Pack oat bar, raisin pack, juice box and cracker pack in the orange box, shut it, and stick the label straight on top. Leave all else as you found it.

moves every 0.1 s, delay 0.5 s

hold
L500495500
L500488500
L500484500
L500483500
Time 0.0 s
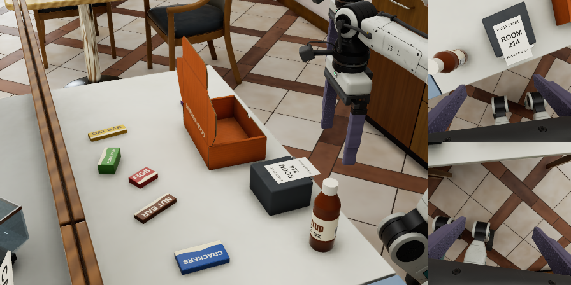C532 R586648564500600500488500599128e614593632 L569652484500600500488500599128e614595425

L500488500
L500495500
L500499500
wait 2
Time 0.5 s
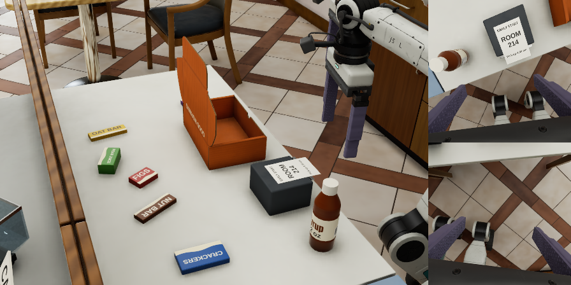C532 R586648564500600500488500599128e614593632 L569646484500600500488500599128e614592426

B500500498
B501500492
B501500484
B502500475
L500500501 B503500467
R500500501 B503500460
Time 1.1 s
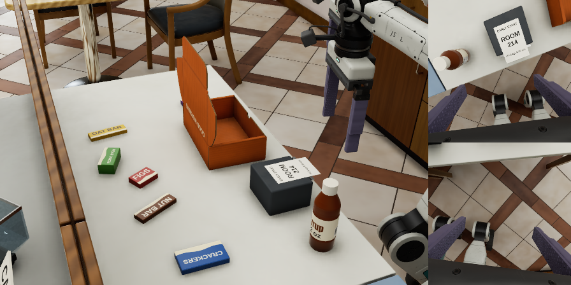C532 R586648564500600500488500599128e614593632 L568644485500600500488500599128e614592427

B503500454
B504500447
L500500501 B505500441
B505499435
B505499431
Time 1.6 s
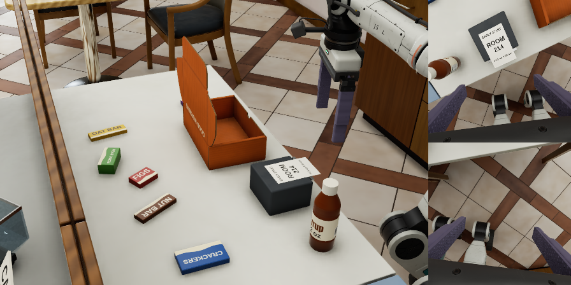C532 R590648574500600500498500600128e625593639 L564644497500600500498500600128e603592435

R501500501 B506500427
B506500423
B506500421
B506499420
B506499419
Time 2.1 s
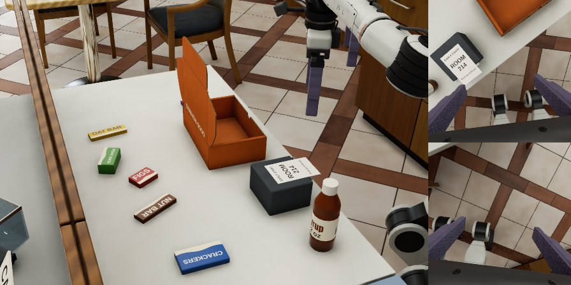C532 R602648595500600500522500598128e652593650 L560644527500600500521500598128e583592457

B507500419
B507500419
B506499421
B505499424
B505500427
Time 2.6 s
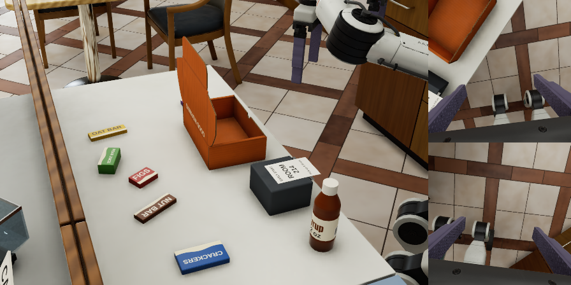C532 R628648619500600500553500585128e690594655 L565644568500600500552500585128e566592491

B506500431
B505500436
B505500441
B504500447
B504500454
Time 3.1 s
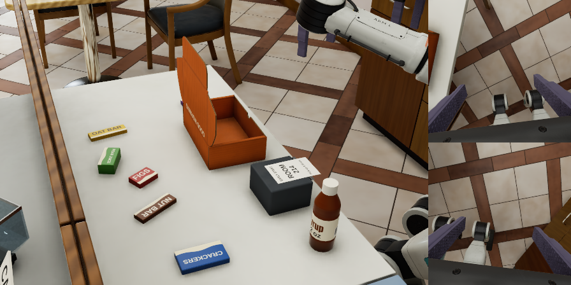C532 R654648631500600500573500568128e726594648 L580644599500600500573500568128e559592528

R499500500 B503499461
L499500500 B502500468
B502500476
L499500499 B501500484
R499500500 L499500499 B501500492
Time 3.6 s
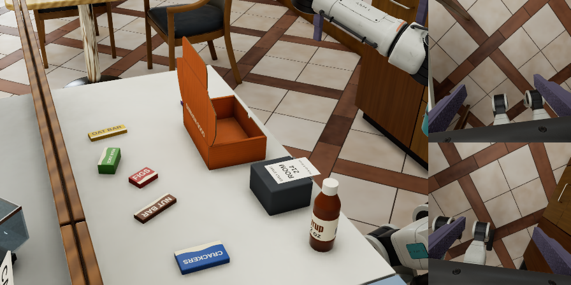C532 R678648636500600500587500549128e750594636 L598644621500600500587500549128e562592556

B503500501
B510500512
B519500524
R499501501 B529501536
L498501500 B538502547
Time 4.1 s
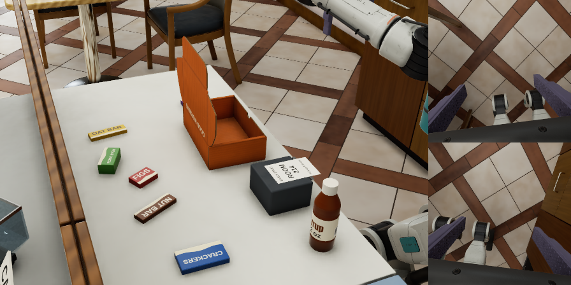C532 R685648636500600500590500543128e759593631 L604644627500600500590500543128e564592565

R498500500 B546502557
B552503564
B556504569
B559504573
R499500500 B561504576
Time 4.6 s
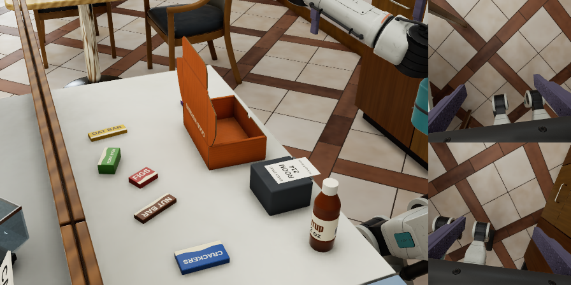C532 R667648647500600500585500553128e741593650 L588644629500600500585500553128e554592564

B561504576
B559504574
B556504570
B551504564
B545503556
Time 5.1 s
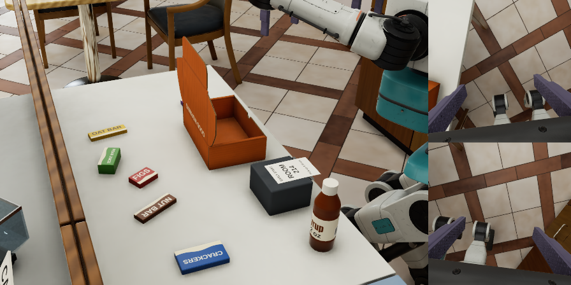C532 R612648668500600500566500575128e688593689 L542644628500600500566500575128e531592556

R501500500 B538502547
B530501537
B520500526
R502499500 B510500514
L502499501
